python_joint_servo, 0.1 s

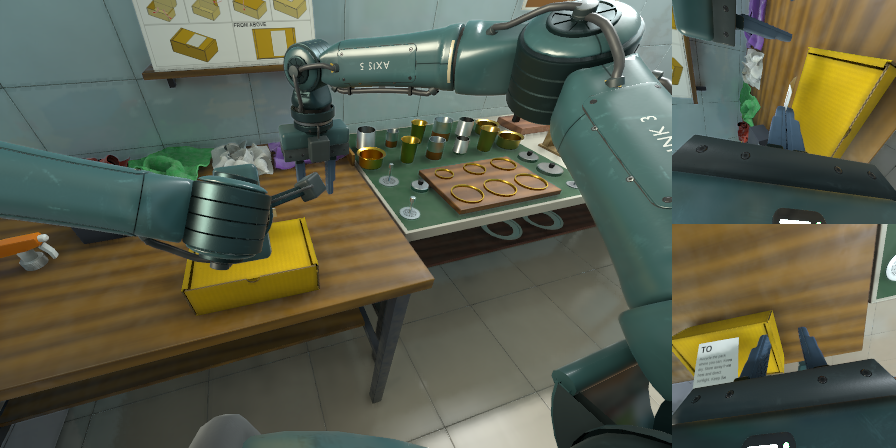R joints 112 22 -115 71 -65 82 45, 558 -143 141, -1 1 -100, -5 -100 -1, 40. L joints 115 12 -109 117 -130 79 20, 484 -19 169, 81 -7 -58, -58 4 -82, 0. Torso joints 261. Base. Camera 110 -28 439, 72 -25 -64, -33 -95 0
right.servo_j([1.960, 0.391, -2.012, 1.232, -1.126, 1.438, 0.777])
right.gripper.move(0.040)
left.servo_j([1.999, 0.212, -1.907, 2.041, -2.261, 1.382, 0.352])
left.gripper.move(0.000)
torso.move(0.261)
base.move(0.000, 0.000, 0.000)

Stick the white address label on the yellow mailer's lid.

right.servo_j([1.960, 0.388, -2.011, 1.229, -1.126, 1.439, 0.778])
left.servo_j([1.978, 0.196, -1.921, 2.041, -2.287, 1.389, 0.376])
